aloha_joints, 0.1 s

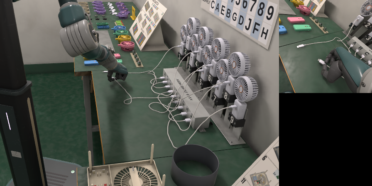R joints -48 29 6 109 -4 -28 68, 245 -331 811, 14 19 -97, 82 -58 0, 0, tips 19 36 106, 18 56 108, 6 44 66, -9 40 59, -21 40 53. Torso joints 877. Base. Camera -937 -696 1470, 85 17 -51, 22 -97 4
[-0.841, 0.504, 0.105, 1.910, -0.072, -0.497, 1.183, 0.00, 0.019, 0.036, 0.106, 0.018, 0.056, 0.108, 0.006, 0.044, 0.066, -0.009, 0.040, 0.059, -0.021, 0.040, 0.053, 0.877, 0.000, 0.000, 0.000]

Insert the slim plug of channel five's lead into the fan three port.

[-0.858, 0.517, 0.117, 1.944, -0.058, -0.517, 1.184, 0.00, 0.019, 0.046, 0.100, 0.020, 0.045, 0.101, 0.006, 0.044, 0.063, -0.009, 0.041, 0.057, -0.021, 0.041, 0.051, 0.877, 0.000, 0.000, 0.000]
